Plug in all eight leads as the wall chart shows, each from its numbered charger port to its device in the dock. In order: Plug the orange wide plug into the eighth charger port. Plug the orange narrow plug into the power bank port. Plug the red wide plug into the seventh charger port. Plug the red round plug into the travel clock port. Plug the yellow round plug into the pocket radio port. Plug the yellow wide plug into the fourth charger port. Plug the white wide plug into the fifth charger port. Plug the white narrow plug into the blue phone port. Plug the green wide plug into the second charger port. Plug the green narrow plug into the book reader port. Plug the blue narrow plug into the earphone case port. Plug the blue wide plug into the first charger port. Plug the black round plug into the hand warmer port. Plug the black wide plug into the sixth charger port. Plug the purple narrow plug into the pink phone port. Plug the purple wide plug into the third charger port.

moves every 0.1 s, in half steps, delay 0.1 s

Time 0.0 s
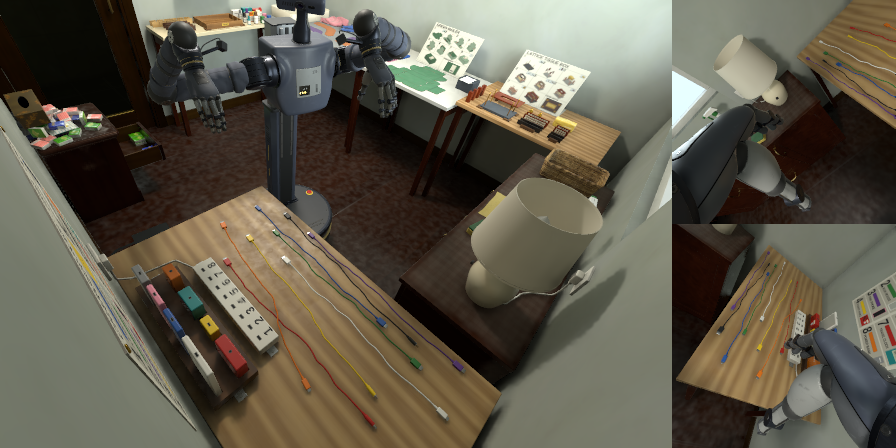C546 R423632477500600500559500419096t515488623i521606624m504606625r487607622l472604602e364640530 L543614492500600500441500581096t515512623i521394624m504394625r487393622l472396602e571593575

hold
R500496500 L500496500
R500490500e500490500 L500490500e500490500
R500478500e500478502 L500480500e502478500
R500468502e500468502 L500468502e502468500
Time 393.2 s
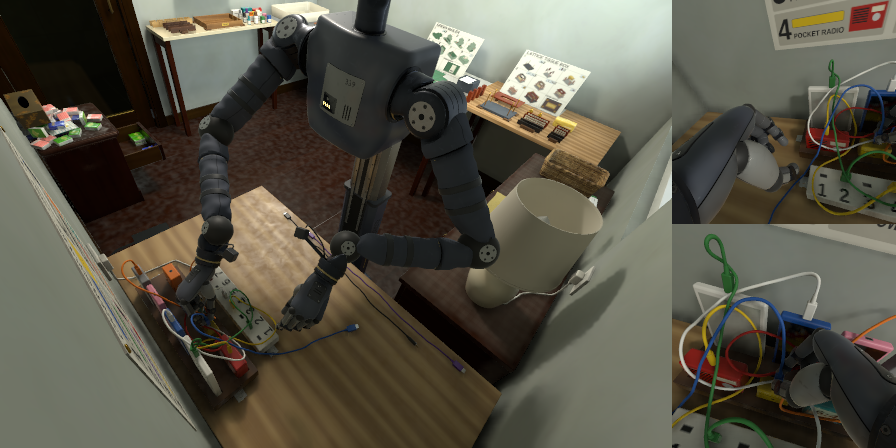C546 R440693345527589463424496435000t516536624i516555625m507545562r490542556l478541551e430629455 L489674339451587496521517596015t515474624i515432625m506456574r490459566l479461559e599635368

hold
R498508502
R498506502
R498502500
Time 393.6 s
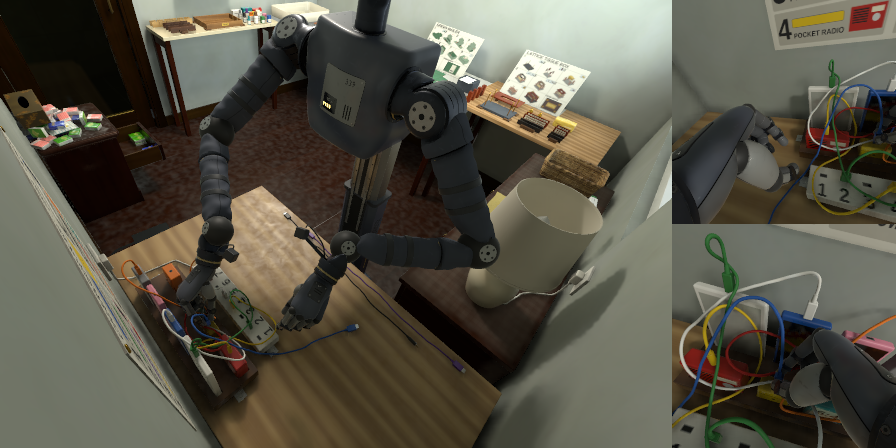C546 R440693345527589463424496435000t516537624i516555625m507545562r490542556l478541551e430629455 L489674339451587496521517596015t515474624i515432625m506456574r490459566l479461559e599635368

R498500500
R500500500
hold
Ri502488496r500501499l500501500
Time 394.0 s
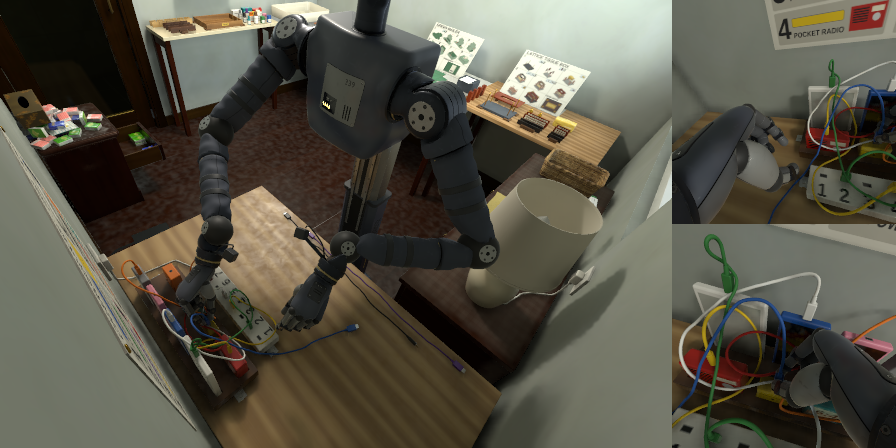C546 R440693345527589464424496435000t516536624i516555626m507545562r490542556l478541551e430629455 L489674338451587496521517596015t515474624i515432625m506456574r490459566l479461559e599635368

hold
R500504502
R500508502
R500512502
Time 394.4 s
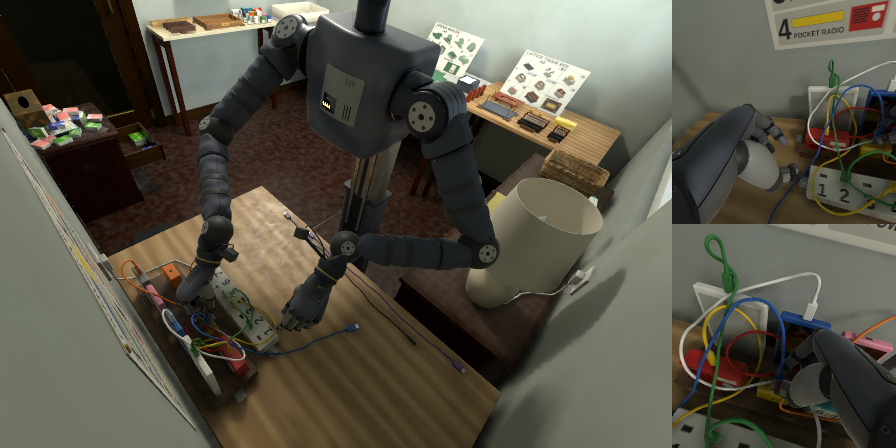C546 R440693346527589464424496435000t516536624i517555626m507545562r490543556l478542551e430629455 L489674339451587496521517596015t515474624i515432625m506456574r490459566l479461559e599635368

R500514502
hold
hold
Rt501514495i502486494m500500501
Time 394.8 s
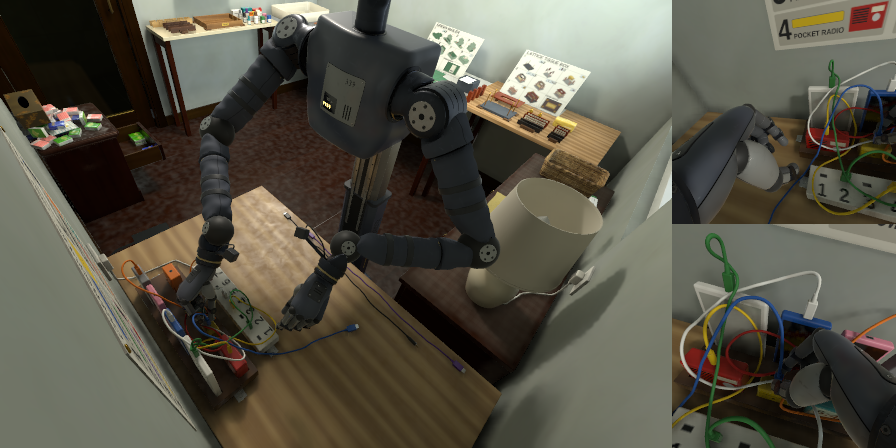C546 R441693346527589463424496435000t516536624i517555626m507545562r490543556l478542551e431630455 L489674339451587496521517596015t515474624i515432625m506456574r490459566l479461559e599635368

Rt501520492i503480491r500500501
R498514504t501521492i503479491
R500516504
R498518504r499500499
